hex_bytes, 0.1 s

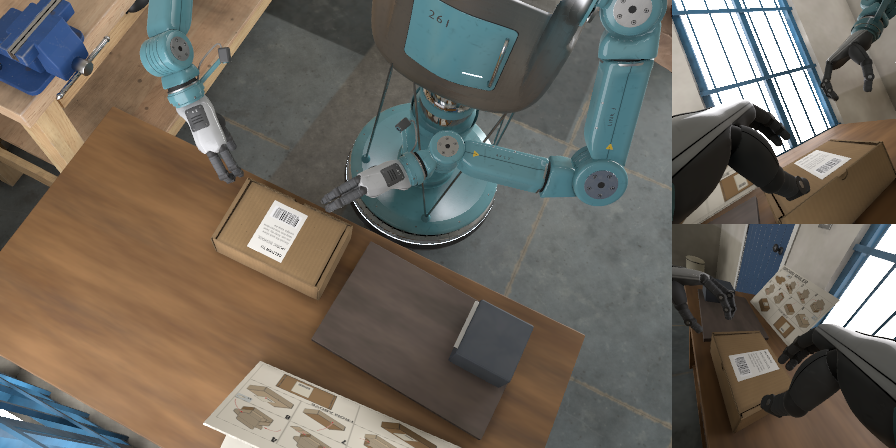R -155 1057 567, 34 94 -8, 20 -15 -97, 50, tips 15 14 124, 21 79 125, 4 79 125. L 40 1104 512, -74 66 -14, 49 67 56, 58, tips 14 -6 124, 21 -79 126, 4 -80 125. Base. Camera 1252, 3 92 38, 100 -3 0

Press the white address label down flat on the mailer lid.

7FA7FB7FE8008008007948008008008008008008008008008057FE7FB8008008007948057EE801800800800800800800800800800
